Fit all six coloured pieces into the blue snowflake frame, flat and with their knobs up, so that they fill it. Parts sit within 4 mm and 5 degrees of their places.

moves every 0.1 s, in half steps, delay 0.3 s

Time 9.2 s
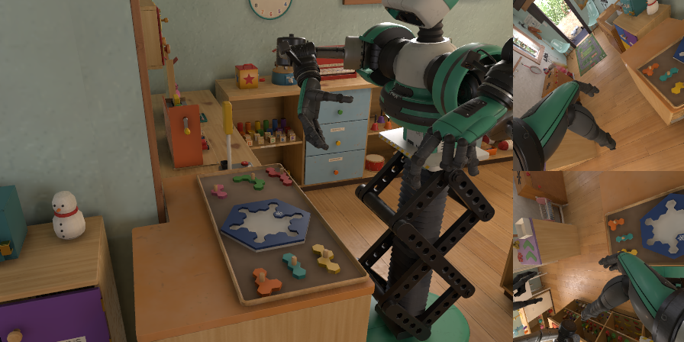C525 R542580488560501420466591475096t515488623i521606624m504606625r487607622l472604602e525570617 L578582416501600500596499529096t515512623i524395624m506394625r490460566l479461560e648600440

R367456550463560341500e524556561
R345492570464560337500e528556562
R336530591462560337500
R341570608461560341500
R356604623460562347500
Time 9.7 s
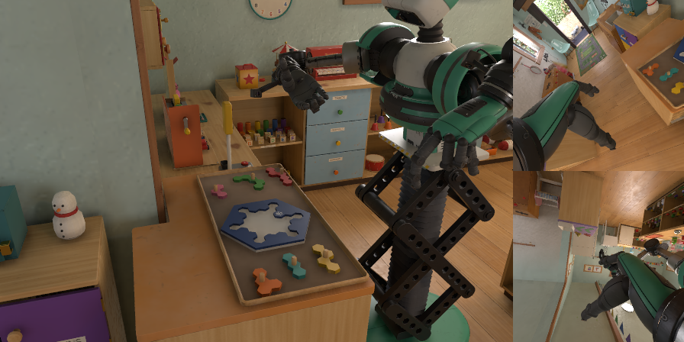C525 R511564497462451421561551439096t515488623i521606624m504606625r487607622l472604602e530583631 L578582416501600500596499529096t515512623i524395624m506394625r490460566l479461560e648600440

R383634632461566353500
R415652637462568361500
R449656639466570372500
R478652634472570385500
R504636627477568400500e533498540
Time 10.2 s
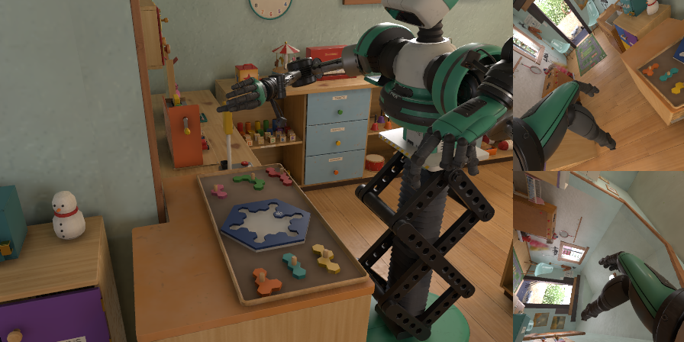C525 R475595530412536469513455411096t515488623i521606624m504606625r487607622l472604602e539592647 L578582416501600500596499529096t515512623i524395624m506394625r490460566l479461560e648600440

R522618616483564414500
R534598604487556425500
R541580589491550435500
R539560576495544446500
R538548562497536457500
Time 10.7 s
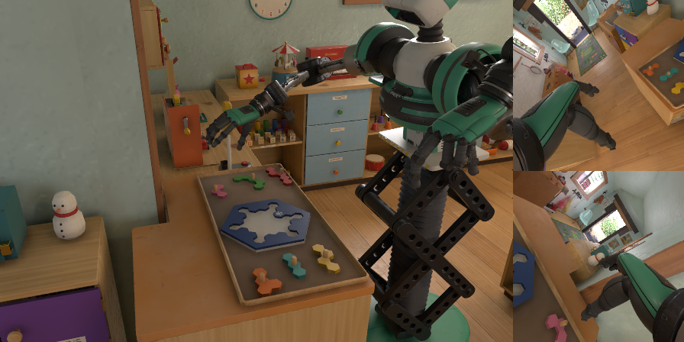C525 R478631563462592496427467439096t515488623i521606624m504606625r487607622l472604602e548592658 L578582416501600500596499529096t515512623i524395624m506394625r490460566l479461560e648600440

R532534548500528467500
R524522535500520476500
R517512521501512484500
R508506510501506492500
hold
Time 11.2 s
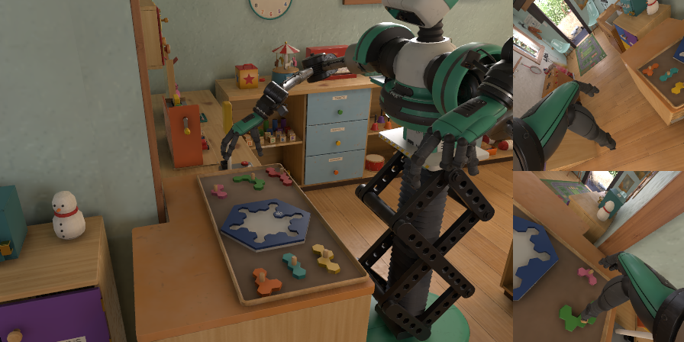C525 R488643578497600499406497466096t515488623i521606624m504606625r487607622l472604602e553590663 L578582416501600500596499529096t515512623i524395624m506394625r490460566l479461560e648600440

hold
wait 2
Rr500498500
Ri501500500m501500500r500475500l501490505
Ri502500500m502500500r501445484l504460505
Ri502500500r502442459l507438483
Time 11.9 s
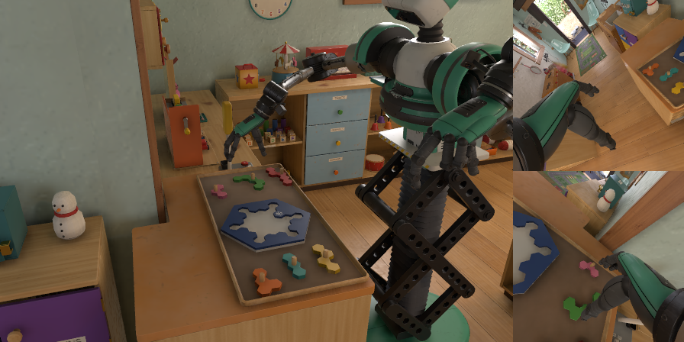C525 R489644579500600500405500469096t515488623i521606624m504606625r487607622l472604602e553590663 L578582416501600500596499529096t515512623i524395624m506394625r490460566l479461560e648600440

Rr502464447l506450456
Rl503478457
Rr501499485l500498475
Rr500500496l500500494
R502500502500502500500t500503501i500494501m500497500l500500496 L498502502t500497501i500506501m500503500
